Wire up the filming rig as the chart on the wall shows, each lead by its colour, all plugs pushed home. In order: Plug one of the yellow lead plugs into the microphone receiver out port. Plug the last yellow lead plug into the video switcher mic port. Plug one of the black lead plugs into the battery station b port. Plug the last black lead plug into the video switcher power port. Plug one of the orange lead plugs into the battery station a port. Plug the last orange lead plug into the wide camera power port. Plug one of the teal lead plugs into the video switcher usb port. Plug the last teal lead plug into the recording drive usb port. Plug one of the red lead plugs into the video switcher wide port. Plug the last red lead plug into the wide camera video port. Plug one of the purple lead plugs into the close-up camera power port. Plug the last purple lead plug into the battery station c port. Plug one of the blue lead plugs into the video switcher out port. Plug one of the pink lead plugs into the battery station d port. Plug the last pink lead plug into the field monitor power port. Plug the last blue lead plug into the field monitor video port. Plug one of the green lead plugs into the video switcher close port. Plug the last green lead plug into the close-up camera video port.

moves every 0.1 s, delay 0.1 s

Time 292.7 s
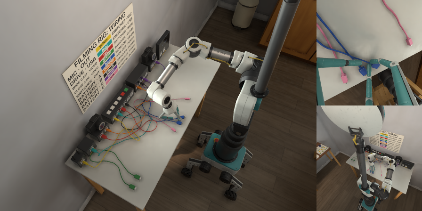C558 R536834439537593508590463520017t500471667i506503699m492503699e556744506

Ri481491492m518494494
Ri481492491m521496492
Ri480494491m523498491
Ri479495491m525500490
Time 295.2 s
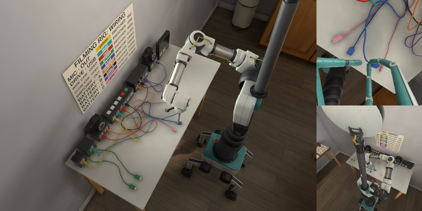C558 R537818445503593537508462592016t500471667i507503699m494502699e557728500

R435500526500452499500
R428500529500454500500
R425500530500454500500e510504528
R425501531500455501500e510508529
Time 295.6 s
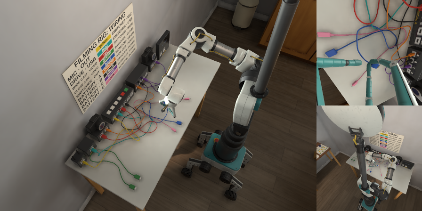C558 R515819453485593534460463584016t500471667i507504699m494502698e559728507

R426501531500456501500e510510528
R431504530500461501500
R438507528501468501500
R450510523501477501500
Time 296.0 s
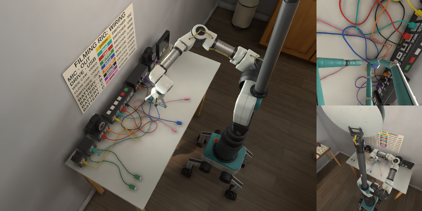C558 R488820464471593522424464554016t500471667i507504699m494502698e562732517

R462511517501485501500
R475510511500492501500
R484507506
R492504503
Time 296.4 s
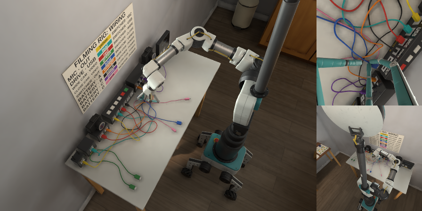C558 R478823468468593518418463544016t500471667i507504699m494502698e562736518

hold
hold
hold
hold
R498501502501497503500
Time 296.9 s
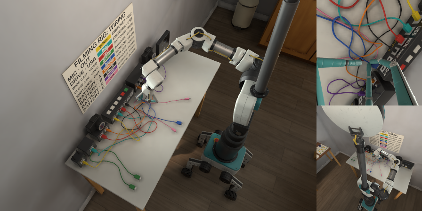C558 R477824469467593518418463543016t500471667i507504699m494502698e562737518

R495502507501494506500
R492504511501491508500
R491504512501491508500
R492504509500493506500
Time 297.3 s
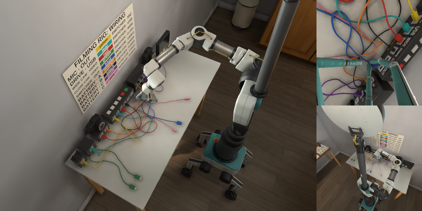C558 R474825472460590516418457537016t500471667i507504699m494502698e564738522

R494502506
R496501503
R497500501
R497500501
